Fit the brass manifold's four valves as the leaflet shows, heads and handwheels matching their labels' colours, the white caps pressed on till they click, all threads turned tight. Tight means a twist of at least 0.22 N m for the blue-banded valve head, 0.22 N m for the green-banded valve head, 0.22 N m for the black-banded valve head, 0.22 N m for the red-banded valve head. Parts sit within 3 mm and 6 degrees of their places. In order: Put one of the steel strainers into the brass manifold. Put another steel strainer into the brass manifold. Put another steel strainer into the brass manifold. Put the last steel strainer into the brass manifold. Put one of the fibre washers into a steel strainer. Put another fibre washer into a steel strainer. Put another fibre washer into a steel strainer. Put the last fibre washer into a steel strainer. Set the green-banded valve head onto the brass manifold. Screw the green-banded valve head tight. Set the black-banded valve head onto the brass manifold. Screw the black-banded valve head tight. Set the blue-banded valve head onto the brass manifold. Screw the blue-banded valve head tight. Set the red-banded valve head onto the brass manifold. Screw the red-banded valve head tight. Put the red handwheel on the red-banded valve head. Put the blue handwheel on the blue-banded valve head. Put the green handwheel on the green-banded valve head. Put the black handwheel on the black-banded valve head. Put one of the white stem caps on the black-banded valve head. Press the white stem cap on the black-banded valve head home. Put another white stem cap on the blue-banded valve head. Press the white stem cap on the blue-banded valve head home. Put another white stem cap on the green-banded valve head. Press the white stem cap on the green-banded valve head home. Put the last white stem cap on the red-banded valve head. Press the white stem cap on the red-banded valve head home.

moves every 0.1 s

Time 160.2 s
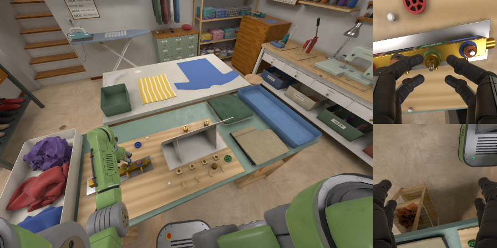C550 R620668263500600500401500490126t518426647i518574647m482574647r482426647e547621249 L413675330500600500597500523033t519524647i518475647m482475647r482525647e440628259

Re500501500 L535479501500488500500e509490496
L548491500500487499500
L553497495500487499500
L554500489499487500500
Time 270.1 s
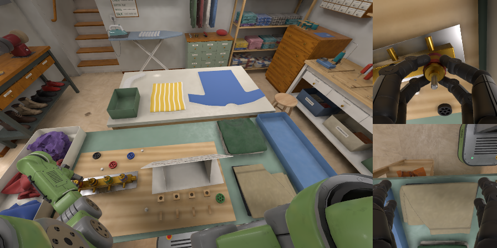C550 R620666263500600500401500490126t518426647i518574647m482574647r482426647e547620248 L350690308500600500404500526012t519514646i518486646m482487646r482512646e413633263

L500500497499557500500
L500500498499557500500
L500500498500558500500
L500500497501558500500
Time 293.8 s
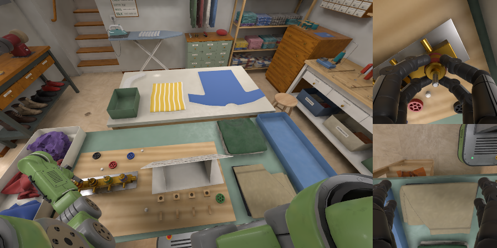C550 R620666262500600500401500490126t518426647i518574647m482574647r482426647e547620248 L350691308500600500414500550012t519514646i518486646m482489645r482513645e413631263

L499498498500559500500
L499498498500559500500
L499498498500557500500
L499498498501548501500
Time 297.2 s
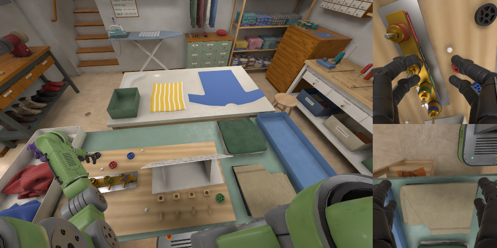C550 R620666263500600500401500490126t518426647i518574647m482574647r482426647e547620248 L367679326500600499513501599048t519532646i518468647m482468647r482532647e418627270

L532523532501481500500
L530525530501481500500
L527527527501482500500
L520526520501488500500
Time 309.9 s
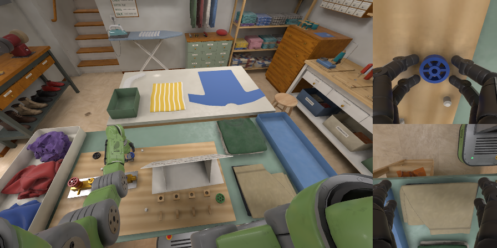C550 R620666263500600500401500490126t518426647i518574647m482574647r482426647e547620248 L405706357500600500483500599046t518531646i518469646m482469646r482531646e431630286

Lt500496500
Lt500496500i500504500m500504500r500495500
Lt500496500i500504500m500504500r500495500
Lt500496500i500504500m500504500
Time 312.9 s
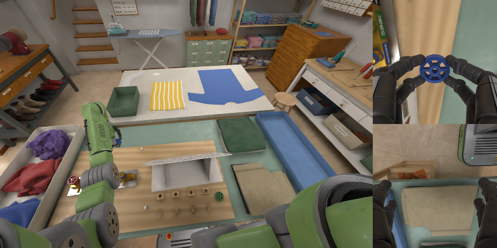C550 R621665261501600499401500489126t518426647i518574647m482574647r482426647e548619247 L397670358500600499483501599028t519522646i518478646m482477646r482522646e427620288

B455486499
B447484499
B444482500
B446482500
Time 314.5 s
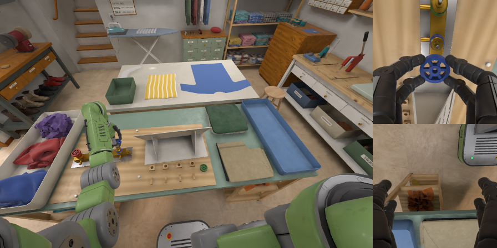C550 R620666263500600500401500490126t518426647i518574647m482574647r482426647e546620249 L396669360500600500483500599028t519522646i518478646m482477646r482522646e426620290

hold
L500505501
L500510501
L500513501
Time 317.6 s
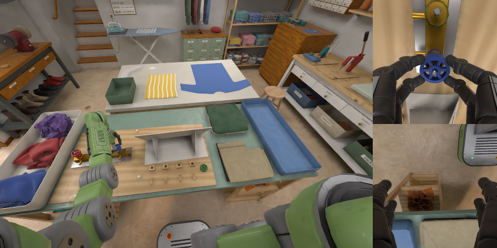C550 R620666263500600500401500490126t518426647i518574647m482574647r482426647e547620248 L390684360500600500483500599030t519523646i518477646m482477646r482523646e423622290

Lt500501500i500499500m500499500r500501500
Lt500502500i500498500m500498500r500502500
Lt500502500i500498500m500498500r500502500
Lt500506500i500494500m500494500r500506500
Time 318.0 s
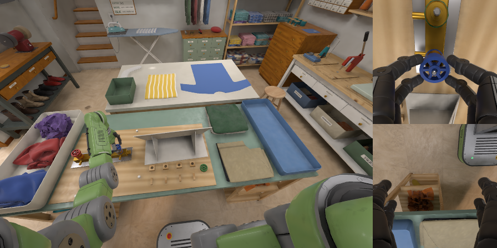C550 R620666263500600500401500490126t518426647i518574647m482574647r482426647e547620248 L390684360500600500483500599035t519525646i518474646m482474646r482525646e424622290

Li500493500m500493500r500506500
Li500495500m500496500
Li500498500
Lt500501500
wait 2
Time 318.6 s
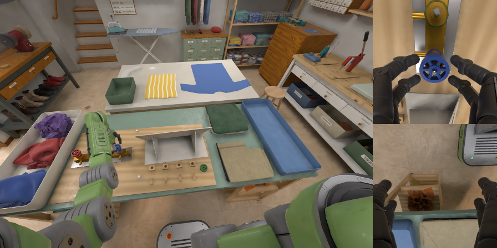C550 R620666263500600500401500490126t518426647i518574647m482574647r482426647e547620248 L390684360500600500483500599046t519531646i518469646m482469646r482531646e423622290

L501491498t500501500i500499500m500499500r500501500
L502482494
L508480480
L515483466
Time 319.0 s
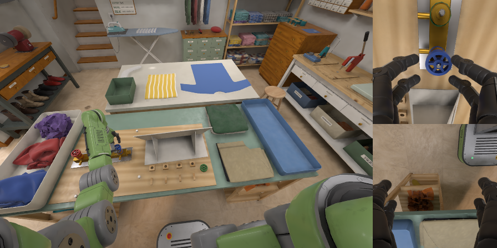C550 R621666262500600500401500490126t518426647i518574647m482574647r482426647e547620248 L392678356500600501483499599047t519531646i518468646m482468646r482531646e425624286

L523488458
L529493456
L535497458
L538500463
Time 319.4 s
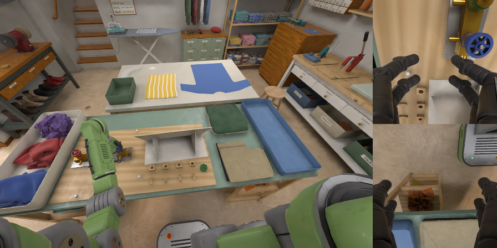C550 R620666263500600500401500490126t518426647i518574647m482574647r482426647e547620249 L404674338499600502483498598047t519531646i518468646m482468646r482531646e434632270

L543502468
L546504472
L549505477
L551506482
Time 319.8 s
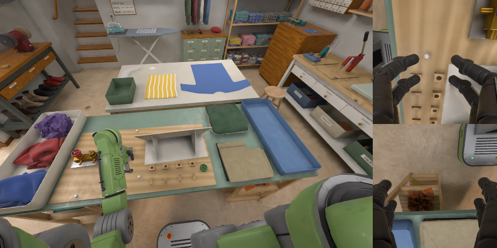C550 R620666263500600500401500490126t518426647i518574647m482574647r482426647e547620249 L423676326499600501483499599047t519531646i518468646m482468646r482531646e444636255

L552506487
L553507491
L554508496
L553508499
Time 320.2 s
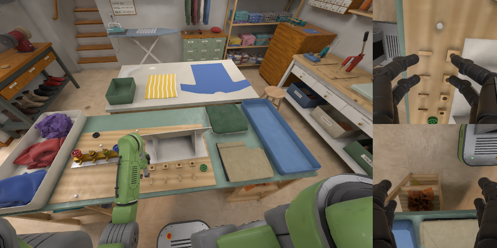C550 R620666263500600500401500490126t518426647i518574647m482574647r482426647e546620249 L446678323499600500483499599047t519531646i518468646m482468646r482531646e448638249

L553508502
L553508505
L553507508
L553507509
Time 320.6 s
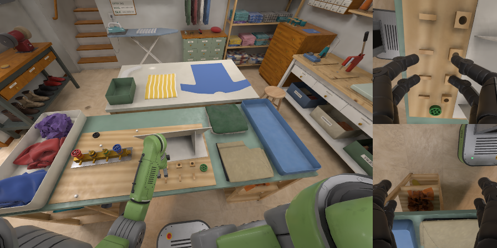C550 R620666263500600500401500490126t518426647i518574647m482574647r482426647e546620249 L469682325499600500483500599047t519531646i518468646m482468646r482531646e452640253

L553508510
L552508511
L552508511
L552509512
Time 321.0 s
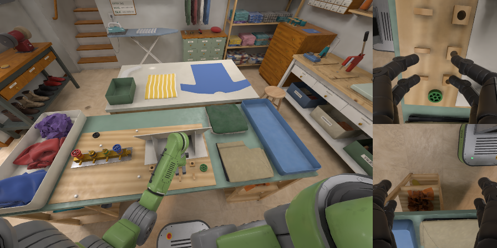C550 R620666263500600500401500490126t518426647i518574647m482574647r482426647e546620248 L492686330499600499483500599047t519531646i518468646m482468646r482531646e460639262

L551509512
L551510511
L551511509
L548513508
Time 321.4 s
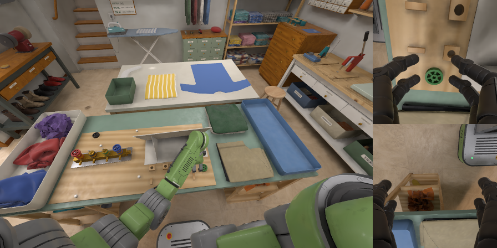C550 R620666263500600500401500490126t518426647i518574647m482574647r482426647e546620248 L514691335499600499483501599047t519531646i518468646m482468646r482531646e471635272

L537514504
L524513501
L512507499
hold
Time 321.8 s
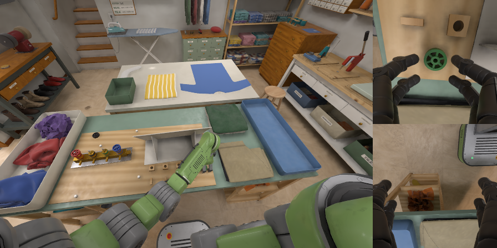C550 R620666263500600500401500490126t518426647i518574647m482574647r482426647e546620248 L525696336499600499483500599047t519531646i518468646m482468646r482531646e478632276

hold
L499500499
L499501499
L500508500
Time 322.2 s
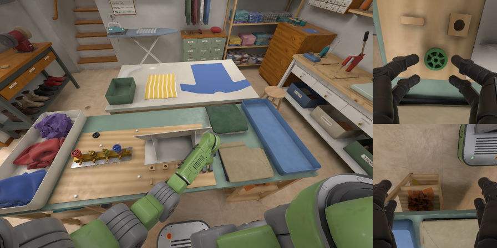C550 R620666263500600500401500490126t518426647i518574647m482574647r482426647e546620248 L525696336500600500483500599047t519531646i518468646m482468646r482531646e478632276

L500515501
L499517501
L499517500
L499514499
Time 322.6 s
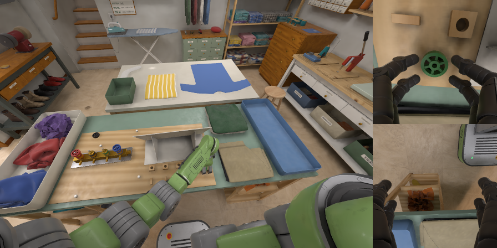C550 R620666263500600500401500490126t518426647i518574647m482574647r482426647e546620248 L525704337499600500483500599047t519531646i518468646m482468646r482531646e478632277

L499510498
L499506498
hold
hold
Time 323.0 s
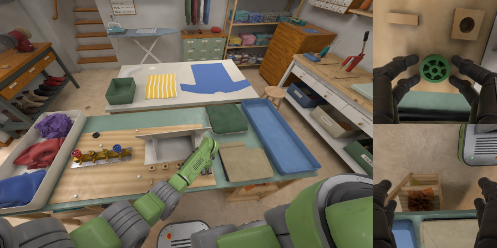C550 R620666263500600500401500490126t518426647i518574647m482574647r482426647e546620248 L526707337500600500483500599047t519531646i518468646m482468646r482531646e479632277

Lt500498500i500502500m500502500r500498500
Lt500496500i500505500m500504500r500496500
hold
Lt500496500i500505500m500504500r500496500
Lt500496500i500504500m500504500r500496500
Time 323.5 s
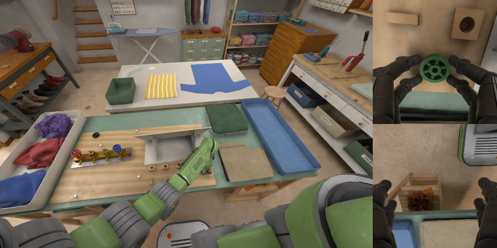C550 R620666263500600500401500490126t518426647i518574647m482574647r482426647e546620248 L526707337500600500483500599038t519527646i518473646m482472646r482527646e478632277

Lt500496500i500504500m500504500r500496500
Lt500496500i500504500m500504500r500496500
Lt500496500i500505500m500504500r500496500
Lt500501500i500500501m500504500r500496500
Lt500499500i500503500m500502500r500498500
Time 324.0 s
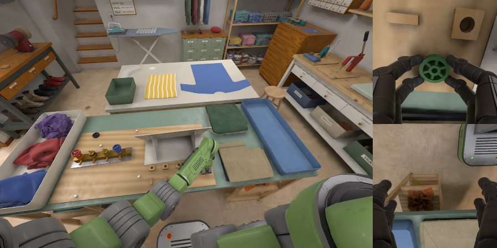C550 R620666263500600500401500490126t518426647i518574647m482574647r482426647e546620248 L526706337500600500483500599033t519523646i518475647m482476647r482524647e478632277

Lt500495499i500508498m500507498r500493498
Lt500492497i500512496m500511496r500489496
Lt500492498i500513496m500512496r500488496
hold
hold
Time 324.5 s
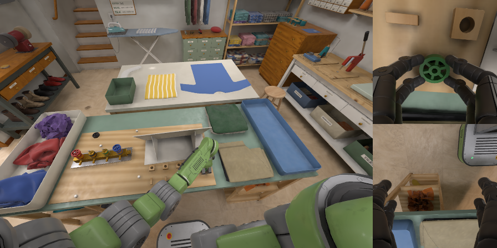C550 R620666263500600500401500490126t518426647i518574647m482574647r482426647e546620248 L526707337500600500483500599030t519522646i518477646m482477646r482522646e478632277

L498492500
L493485500t499492497r500488496
L479482499i500512496m500512496
L464481497
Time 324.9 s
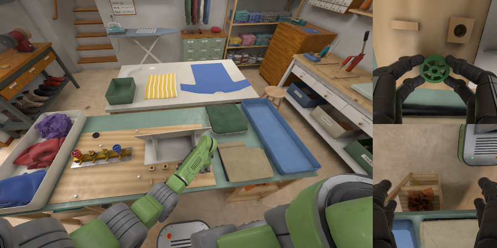C550 R620666263500600500401500490126t518426647i518574647m482574647r482426647e546620248 L521701337500600500483500599029t518522646i518477646m482477646r482522646e475634275

L453483495
L447485494
L445486493
L445487493
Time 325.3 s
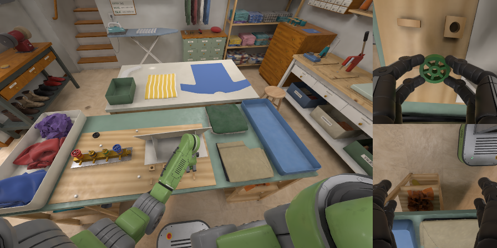C550 R620666263500600500401500490126t518426647i518574647m482574647r482426647e546620248 L500694335501600501483499599029t518522646i518477646m482477646r482522646e464639267

L446488493
L446489493
L445489493
L445489493
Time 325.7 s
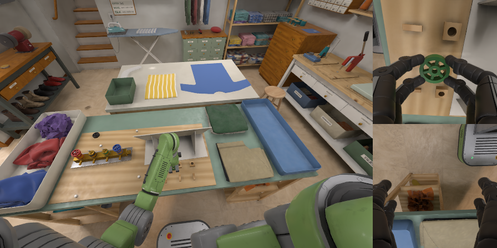C550 R620666263500600500401500490126t518426647i518574647m482574647r482426647e546620248 L477689332501600501483500599029t518522646i518477646m482477646r482522646e455641260

L444489494
L444489495
L445490496
L445490498
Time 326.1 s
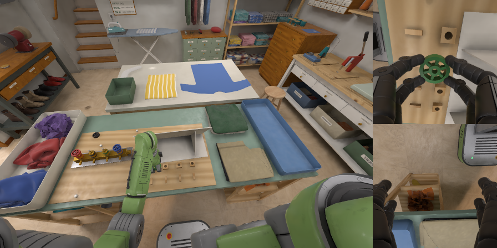C550 R620666263500600500401500490126t518426647i518574647m482574647r482426647e547620249 L453685330501600500483500599029t518522646i518477646m482477646r482522646e449641256

L444490500
L444490501
L445490504
L445490506
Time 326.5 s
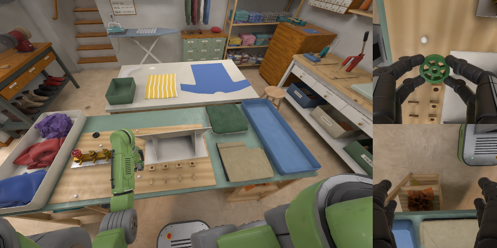C550 R620666263500600500401500490126t518426647i518574647m482574647r482426647e547620249 L430680331501600500483500599029t518522646i518477646m482477646r482522646e444638259

L445490508
L446490511
L447490515
L448491518
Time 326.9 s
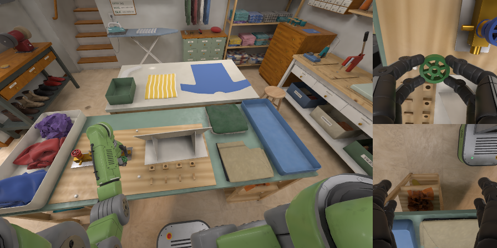C550 R620666263500600500401500490126t518426647i518574647m482574647r482426647e547620249 L406676336501600500483500599029t518522646i518477646m482477646r482522646e435633268

L450492522
L452493526
L456494531
L460497533
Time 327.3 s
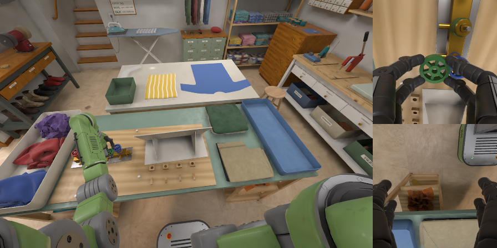C550 R620666263500600500401500490126t518426647i518574647m482574647r482426647e547620248 L385674348501600499483501599029t518522646i518477646m482477646r482522646e423624283

L471501528
L482503521
L493503511
L499500503
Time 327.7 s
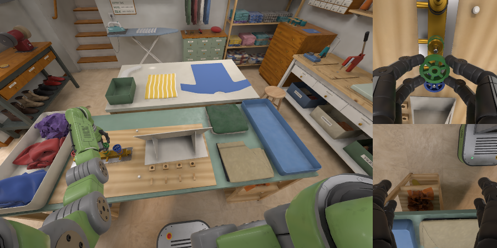C550 R621666262500600500401500490126t518426647i518574647m482574647r482426647e547620248 L376675357501600499483501599029t518522646i518477646m482477646r482522646e416616291

R501500498
hold
hold
hold
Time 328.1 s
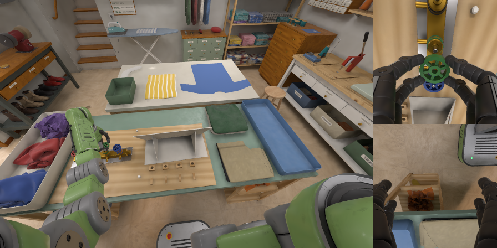C550 R620666263500600500401500490126t518426647i518574647m482574647r482426647e547620248 L376675357500600500483500599029t518522646i518477646m482477646r482522646e416617291

hold
L500500500
Lt500492497i499512497m499511497r499488497
hold
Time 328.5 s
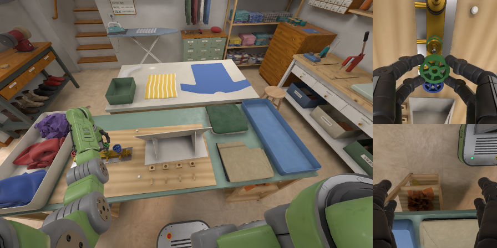C550 R620666262500600500401500490126t518426647i518574647m482574647r482426647e547620248 L376676357500600500483500599029t518522646i518477646m482477646r482522646e416617291

hold
L494500497
L487501496
L487504496
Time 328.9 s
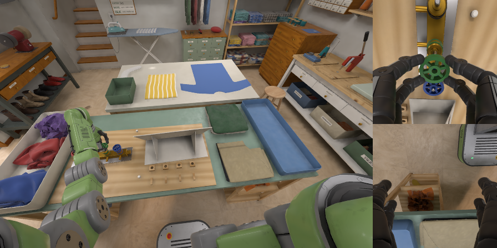C550 R620666262500600500401500490126t518426647i518574647m482574647r482426647e547620248 L373676357500600500483500599029t519522646i518477646m482477646r482522646e414616292

L490506497
L495508498
L499507499
L501504499
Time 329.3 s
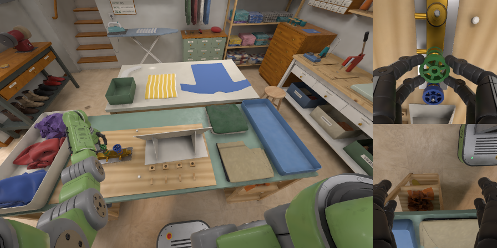C550 R621666262500600500401500490126t518426647i518574647m482574647r482426647e547620248 L371680356500600500483500599029t519522646i518477646m482477646r482522646e413616292

hold
hold
hold
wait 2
L501499498
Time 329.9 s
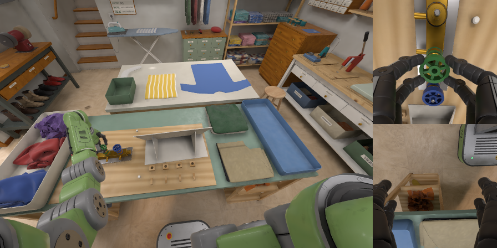C550 R621666262500600500401500490126t518426647i518574647m482574647r482426647e547620248 L371680356500600500483500599029t519522646i518477646m482477646r482522646e413616292

hold
hold
L501502498
L501506498
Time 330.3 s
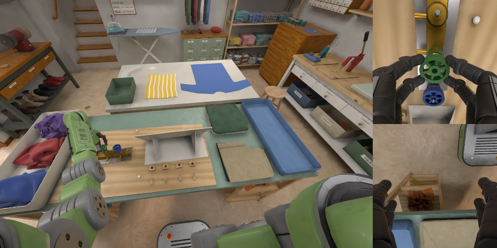C550 R621666262500600500401500490126t518426647i518574647m482574647r482426647e547620248 L371680356500600500483500599029t519522646i518477646m482477646r482522646e413616291

L501508499
L501508499
L501505499
hold
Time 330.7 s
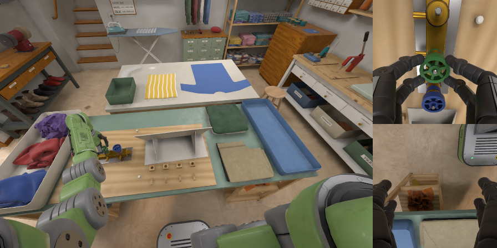C550 R621666262500600500401500490126t518426647i518574647m482574647r482426647e547620248 L371684356500600500483500599029t519522646i518477646m482477646r482522646e413616292

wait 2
Lt500496499i499506499m499506499r499494499
Lt500499500i500501500m500501500r500499500
Lt500501500i500499500m500499500r500501500
Lt500502500i500499500m500498500r500501500
Lt500502500i500498500m500498500r500502500
Lt500502500i500497500m500497500r500503500
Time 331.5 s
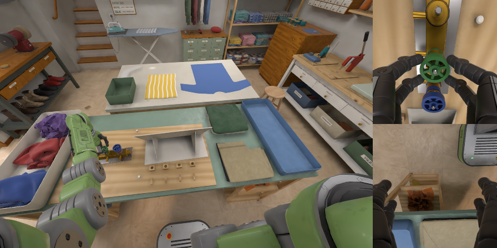C550 R620666262500600500401500490126t518426647i518574647m482574647r482426647e547620248 L371684356500600500483500599034t519525646i518475647m482475646r482525647e413617292

Lt500505500i500494500m500495500r500507500
Lt500505500r500506500
Li500497500r500504500
Lm500498500
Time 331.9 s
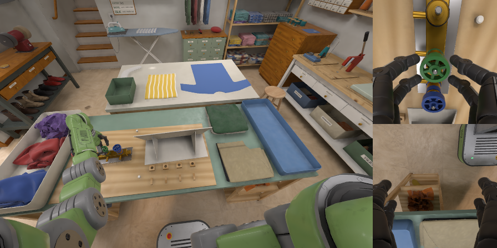C550 R620666262500600500401500490126t518426647i518574647m482574647r482426647e547620248 L371684356500600500483500599045t519530646i518469647m482470646r482531647e413617292

hold
hold
L500491498t500502500i500499500m500498500r500501500
L499482497
L496477490m500499500
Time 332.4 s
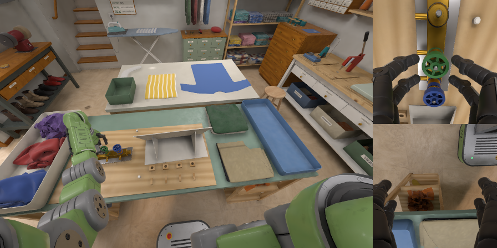C550 R621666262500600500401500490126t518426647i518574647m482574647r482426647e547620248 L370679355500600500483500599047t519532646i518469647m482468646r482532647e413616291

L493475482
L490477475
L488480471
L490486474
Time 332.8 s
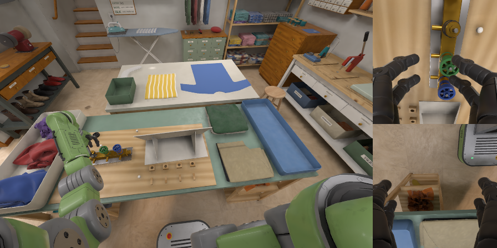C550 R620666262500600500401500490126t518426647i518574647m482574647r482426647e547620248 L366670345500600501483499599048t519532646i518469647m482468646r482532647e413619285

L494491481
L497495490
hold
hold
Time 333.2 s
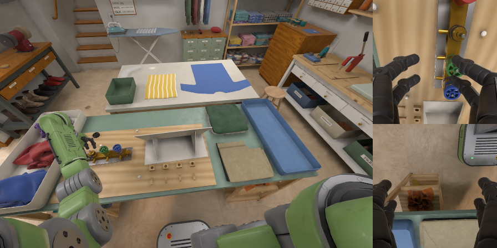C550 R620666263500600500401500490126t518426647i518574647m482574647r482426647e547620248 L365668342500600500483500599048t519532646i518469647m482468646r482532647e413619282

hold
hold
L501499498 B502505494
B506515483
